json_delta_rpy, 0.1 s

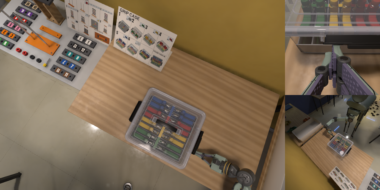R 717 -89 109, 0 76 -64, 100 0 0, 0. Base. Camera 669 253 1090, 22 11 -97, 46 -89 0

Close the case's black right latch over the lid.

{"arm": {"position": {"x": -0.1, "y": 3.0, "z": 3.8}}}
